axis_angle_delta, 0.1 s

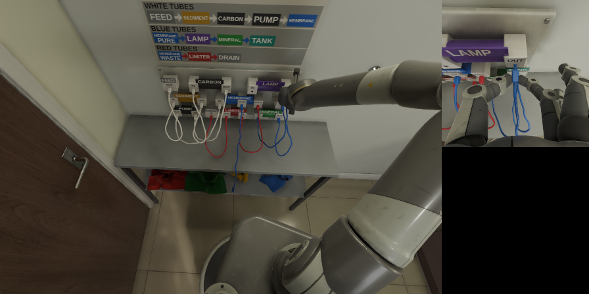R 718 162 1067, 64 17 -75, 26 -97 0, 7, tips 0 -18 175, 30 94 176, 0 13 178, -30 99 175. Base. Head 22 60. Camera 2 182 1770, 47 19 -86, 37 -93 0

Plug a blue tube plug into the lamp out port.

position: 0.4 0.2 0.0; rotation: 0.78 0.59 -0.20 0.1; gripper: 0.0; thumb: 0.0 2.2 -1.0; index: 0.0 0.0 0.0; middle: 0.0 -3.3 -1.8; ring: 0.0 0.0 0.0
base: 0.0 0.0 0.0
